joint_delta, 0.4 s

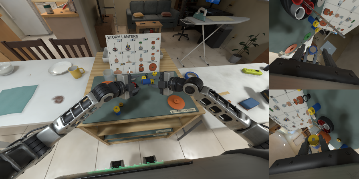R joints 7 46 -23 121 53 -40 -75, 461 -137 959, 65 61 -45, -57 0 -82, 32. L joints 27 23 -52 114 26 -43 -52, 452 -63 967, 56 -73 -39, 57 0 82, 59. Torso joints 458. Base. Head -6 51. Camera 116 -8 1326, 63 -7 -78, -11 -99 0

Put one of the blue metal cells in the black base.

R500500500500500501500490 L498417489463398441533500 B500500500
